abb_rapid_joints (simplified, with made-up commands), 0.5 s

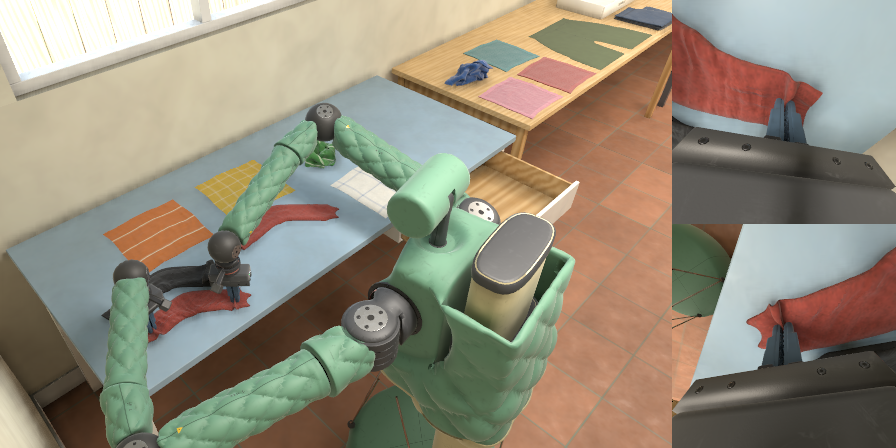R joints 109 1 -105 105 -75 72 -30, 553 262 815, 0 -1 -100, 78 63 -1, 3. L joints 90 76 -88 114 90 -91 42, 658 485 815, 1 -1 -100, -7 100 -1, 3. Torso joints 460. Base. Camera -353 895 2031, 48 -58 -66, -78 -63 -1
T_ROB_R: MoveAbsJ [108.5,1.3,-104.6,105.3,-75.5,72.4,-29.7], v10, fine, tool0;
T_ROB_R: g_MoveTo 3.0;
T_ROB_L: MoveAbsJ [89.9,76.4,-87.6,114.5,90.5,-91.3,42.1], v10, fine, tool0;
T_ROB_L: g_MoveTo 3.0;
Set_torso [459.8];
Set_base [0.0,0.0,0.0];

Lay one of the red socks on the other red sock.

T_ROB_R: MoveAbsJ [111.7,3.5,-100.4,105.2,-71.3,76.0,-31.5], v150, fine, tool0;
T_ROB_R: g_MoveTo 1.3;
T_ROB_L: MoveAbsJ [93.4,74.9,-83.6,113.9,94.2,-98.3,43.4], v150, fine, tool0;
T_ROB_L: g_MoveTo 0.7;
